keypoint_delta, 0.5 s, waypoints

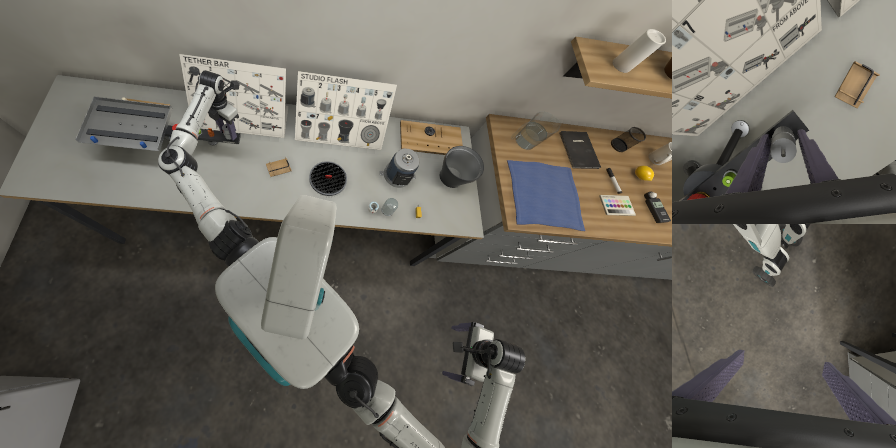R 484 963 -42, 0 100 0, 34 0 94, 128. L -311 1064 778, 0 100 -1, 83 -1 -55, 45. Base. Camera 1218, 12 93 35, 99 -12 0

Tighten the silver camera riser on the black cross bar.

L500500500470501521531500480 B500500500
